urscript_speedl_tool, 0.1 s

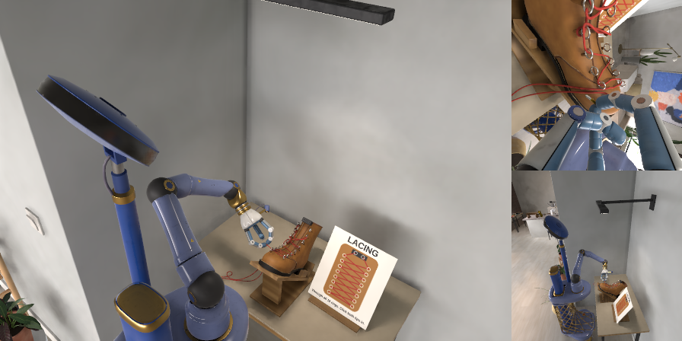R 69 1135 1130, 57 60 -56, -3 -67 -74, 13, tips 0 27 99, 8 3 133, -8 2 134. Base. Camera 2174, 1 57 82, 100 -2 0

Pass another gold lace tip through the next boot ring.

speedl(in_tool([-0.020, 0.025, -0.113, 0.82, -0.14, -0.82]), a=5)
rq_move(255)
set_thumb([0.000, 0.000, 0.000])
set_index([0.000, 0.000, 0.000])
set_middle([0.000, 0.000, 0.000])
set_base([0.000, 0.000, 0.00])
